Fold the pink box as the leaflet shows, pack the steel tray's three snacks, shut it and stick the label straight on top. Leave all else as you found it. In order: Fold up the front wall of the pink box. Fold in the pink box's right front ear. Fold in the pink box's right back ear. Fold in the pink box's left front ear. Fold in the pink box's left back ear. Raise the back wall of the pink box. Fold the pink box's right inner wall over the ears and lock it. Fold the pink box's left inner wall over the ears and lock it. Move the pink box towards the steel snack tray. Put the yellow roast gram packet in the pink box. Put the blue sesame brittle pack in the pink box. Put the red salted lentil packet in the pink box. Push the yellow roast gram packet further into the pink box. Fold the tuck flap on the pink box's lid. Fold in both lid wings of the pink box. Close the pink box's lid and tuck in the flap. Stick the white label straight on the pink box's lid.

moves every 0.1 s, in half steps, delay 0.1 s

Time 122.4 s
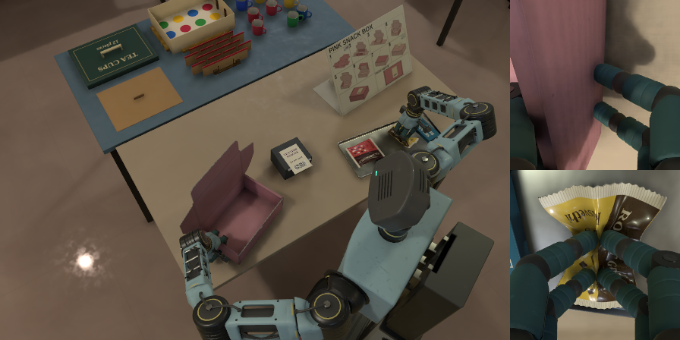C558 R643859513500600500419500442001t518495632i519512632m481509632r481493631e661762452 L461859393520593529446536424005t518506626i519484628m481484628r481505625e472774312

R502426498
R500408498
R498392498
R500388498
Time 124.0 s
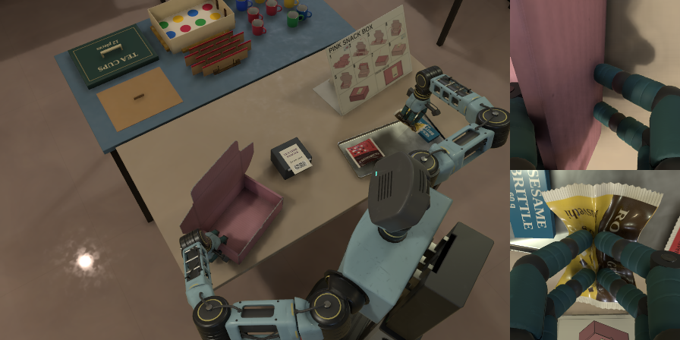C558 R643835513500600500419500442001t518490634i519507629m481509632r481493631e667758443 L461859393520593529446536424005t518506626i519484628m481484628r481505625e472774312

hold
hold
hold
hold
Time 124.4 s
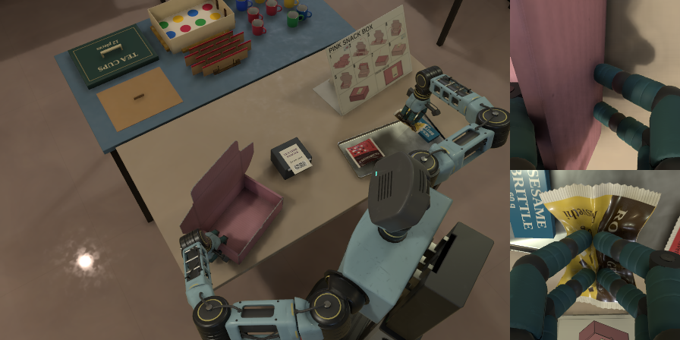C558 R643835513500600500419500442000t518491634i519507629m481509632r481493631e667758443 L461859393520593529446536424005t518506626i519484628m481484628r481505625e472774312

R457496477500496502500
R412492454500494504500e503502496
R375490437500492504500e502502498
R367488432499492506500e497504504
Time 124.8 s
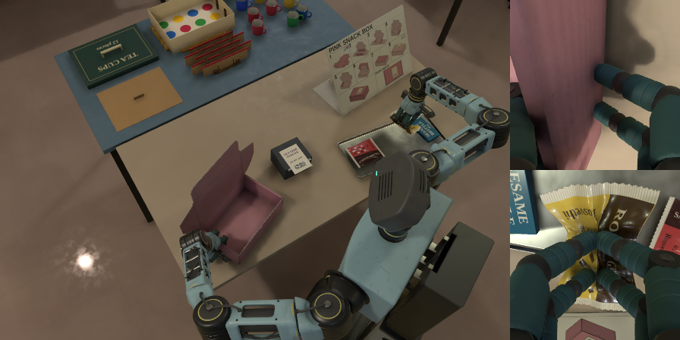C558 R635834509499600500420499440000t518496631i519507630m481509632r481493631e668758443 L461859393520593529446536424005t518506626i519484628m481484628r481505625e472774312

R367488432499492506500e492504515
R367488432499492508500
R365488432499492508500
R364488430499492508500
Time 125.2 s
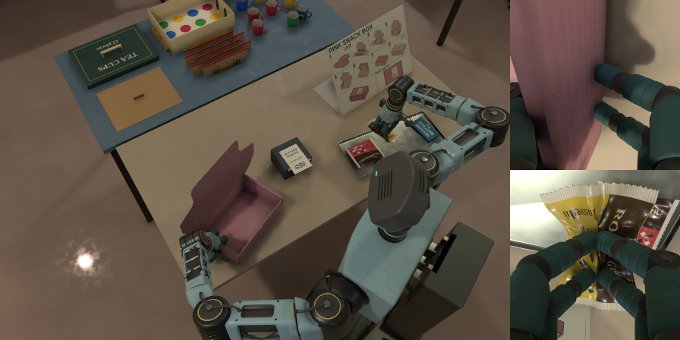C558 R612833498496600500423497436000t518496631i519507630m481509632r481493631e667759444 L461859393520593529446536424005t518506626i519484628m481484628r481505625e472774312

R365488432499492506500
R365488432497492506500
R365490432497492506500
R364488430497492508500
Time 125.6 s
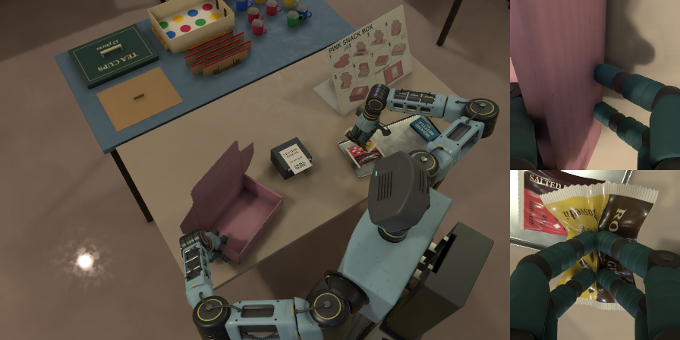C558 R589831487493600499426494433000t518496631i519507630m481509632r481493631e661759452 L461859393520593529446536424005t518506626i519484628m481484628r481505625e472774312

R367488432499492508500r500517491
R367488432499492508500
R367490432499492508500
R365490432499492508500
